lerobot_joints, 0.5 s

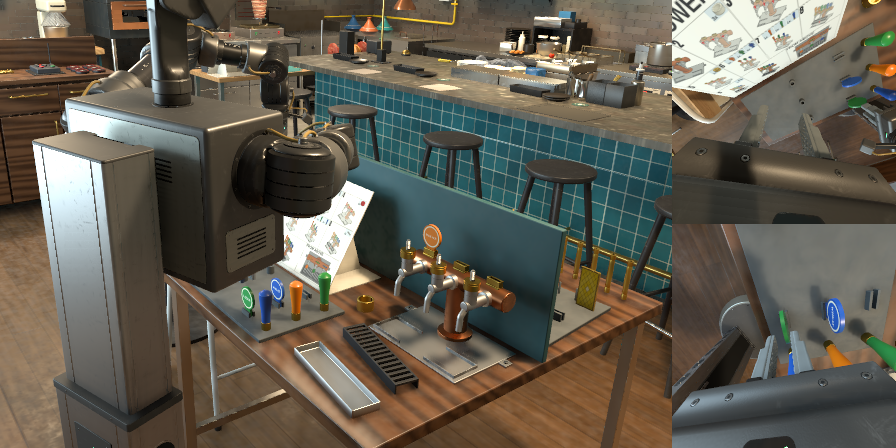R joints 83 -24 -106 82 -76 -4 124, 360 140 116, 0 0 -100, 95 -30 0, 20. L joints 113 23 -121 78 -74 25 -97, 610 261 312, 0 0 -100, -86 -51 0, 44. Torso joints 805. Base. Camera -696 -880 817, 76 54 -36, 59 -81 2
{"right_j1.pos": 83.1, "right_j2.pos": -23.6, "right_j3.pos": -106.4, "right_j4.pos": 82.1, "right_j5.pos": -75.7, "right_j6.pos": -4.5, "right_j7.pos": 123.6, "right_grip.pos": 18, "left_j1.pos": 113.2, "left_j2.pos": 23.2, "left_j3.pos": -120.7, "left_j4.pos": 78.3, "left_j5.pos": -73.8, "left_j6.pos": 25.1, "left_j7.pos": -96.8, "left_grip.pos": 40, "t1.pos": 804.6, "forward.pos": 0.0, "left.pos": 0.0, "turn_left.pos": 0.0}

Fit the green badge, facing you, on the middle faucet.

{"right_j1.pos": 80.6, "right_j2.pos": -23.6, "right_j3.pos": -108.8, "right_j4.pos": 79.8, "right_j5.pos": -73.9, "right_j6.pos": -6.0, "right_j7.pos": 121.2, "right_grip.pos": 18, "left_j1.pos": 113.2, "left_j2.pos": 23.2, "left_j3.pos": -120.7, "left_j4.pos": 78.2, "left_j5.pos": -73.8, "left_j6.pos": 25.1, "left_j7.pos": -96.8, "left_grip.pos": 40, "t1.pos": 804.5, "forward.pos": 0.0, "left.pos": 0.0, "turn_left.pos": 0.0}
